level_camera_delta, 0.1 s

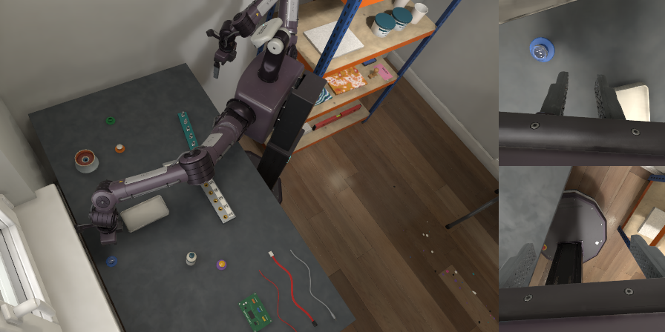R 118 1303 1196, 0 100 0, 48 0 88, 110. L -247 1395 426, -4 100 0, -21 -1 98, 31. Base. Camera 1489, 16 87 47, 98 -18 0

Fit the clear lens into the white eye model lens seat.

R500500500500500500500 L504510456499494500500 B500500500
